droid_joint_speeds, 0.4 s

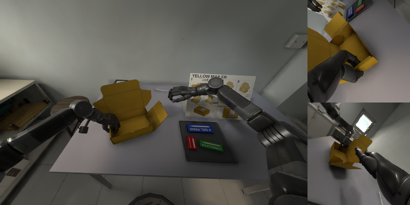R joints 60 60 -47 81 131 -65 -70, 533 -269 159, 15 47 -87, 27 83 49, 0, tips 65 95 79, 23 81 105, 5 84 111, -13 79 106, -32 69 91. L joints 73 37 -73 86 93 -66 -46, 511 110 31, 1 9 -100, -4 100 9, 4, tips 16 -34 124, 22 -53 123, 4 -53 123, -10 -43 53, -22 -42 51. Torso joints 219. Base. Head -15 36. Camera 134 -23 562, 72 -20 -67, -25 -97 3

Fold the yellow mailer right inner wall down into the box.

[0.00, 0.00, 0.00, 0.00, 0.00, 0.00, 0.00, 0.19, -0.091, -0.250, 0.114, 0.003, 0.057, 0.049, 0.003, 0.049, 0.034, 0.007, -0.091, -0.079, 0.018, -0.067, -0.048, 0.00, 0.00, 0.00, 0.00, 0.00, 0.00, 0.00, 1.00, 0.000, 0.000, 0.000, 0.000, 0.000, 0.000, 0.000, 0.000, 0.000, 0.000, 0.000, 0.000, 0.000, 0.000, 0.000, 0.000, 0.000, 0.000, 0.000, 0.00, 0.00]
